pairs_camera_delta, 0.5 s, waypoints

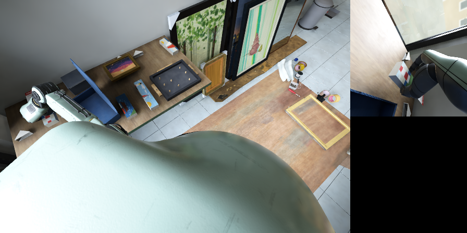R -660 -10 787, -30 2 95, -81 52 -27, 32, tips 20 21 149, 20 91 150, 8 53 78, -13 50 70. Base. Camera 799, 0 -43 -90

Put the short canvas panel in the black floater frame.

position x=+66 y=-81 z=-90 rotation rx=+0.2 ry=+3.2 rz=+7.2 grip=-15 thumb thumb_x=+0 thumb_y=+10 thumb_z=-1 index index_x=+1 index_y=-10 index_z=-1 middle middle_x=+0 middle_y=+1 middle_z=-1 ring ring_x=+0 ring_y=+1 ring_z=-3
